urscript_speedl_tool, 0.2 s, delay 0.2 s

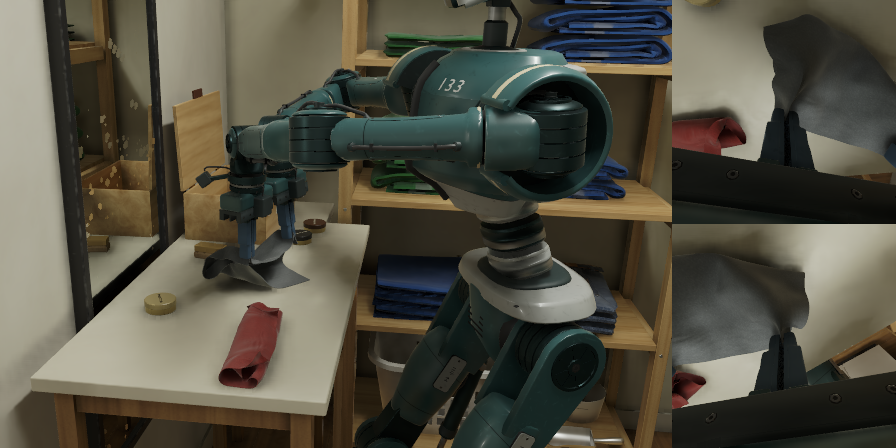R -89 443 1354, 11 99 -1, 51 -5 86, 3. L -159 446 1238, -2 100 1, 44 0 90, 3. Base. Camera 542, 1 30 95, 100 -2 0

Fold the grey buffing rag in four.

speedl(in_tool([-0.030, -0.022, 0.050, 0.04, 0.05, 0.20]), a=5) # right
rq_move(249) # right
speedl(in_tool([-0.017, -0.021, 0.057, -0.01, -0.01, 0.24]), a=5) # left
rq_move(255) # left
set_base([0.000, 0.000, 0.00])
